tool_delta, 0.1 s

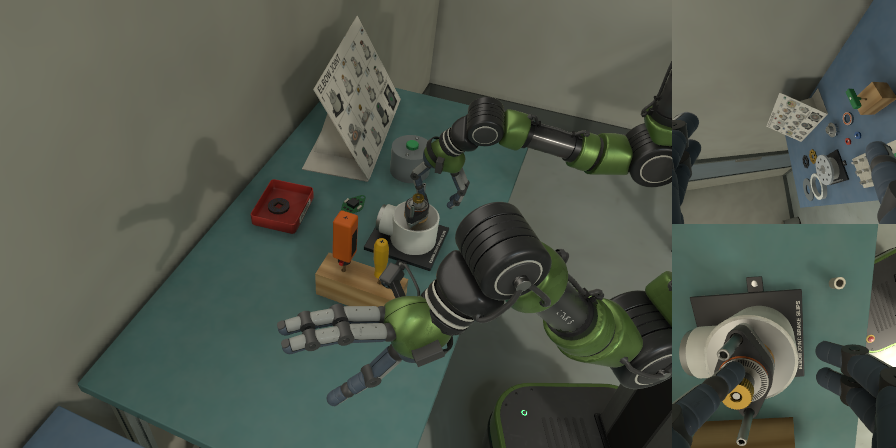R 235 917 1033, 0 100 1, 92 0 -39, 56, tips 0 -40 146, 12 33 147, -12 33 146. L -18 575 364, -92 32 -23, 31 95 8, 126, tips 0 75 145, 12 -74 147, -12 -74 147. Base. Camera 1888, 0 70 72, 100 0 0

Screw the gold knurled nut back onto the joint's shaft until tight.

R481507501500499499489t500512499i500500500m500500501 L499500499500500500500 B500500500
